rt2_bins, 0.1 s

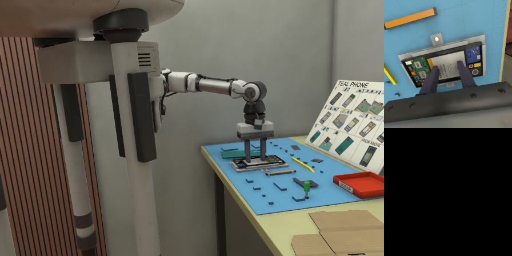R 610 -110 28, 0 0 -100, -80 60 0, 40. Base. Camera -228 -652 346, 69 69 -20, 70 -72 -6

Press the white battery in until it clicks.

0 128 128 134 128 128 128 162 128 128 128
